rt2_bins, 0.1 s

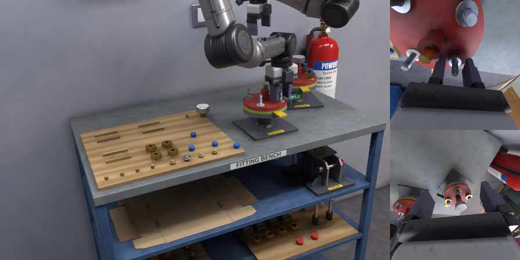R 417 -243 292, 10 -13 -99, 43 -89 16, 94. L 99 -114 129, 0 0 -100, -7 -100 0, 36. Base. Camera -942 685 609, 83 -37 -42, -44 -90 -6

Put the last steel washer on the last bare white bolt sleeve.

0 128 128 128 128 128 128 0 128 131 143 128 128 127 150 128 128 128
